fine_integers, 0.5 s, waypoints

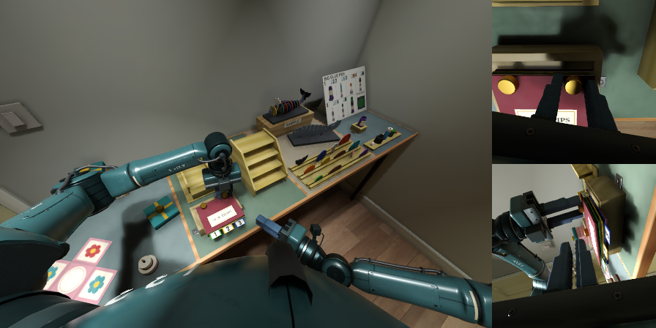R 352 13 106, 48 87 -10, -9 -7 -99, 6. L 442 147 81, 0 0 -100, 45 -89 0, 28. Base. Head 10 45. Camera 109 14 578, 70 12 -71, 17 -98 0
35209,1304,10582,-16204,4577,-3473,616,44188,14740,8087,-30502,-7337,22,2813,0,0,0,1746,7867

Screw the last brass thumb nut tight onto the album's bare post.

35209,1306,10582,-16201,4567,-3467,808,44196,14747,8096,-30503,-7337,22,1313,-1,-16,0,1736,7865
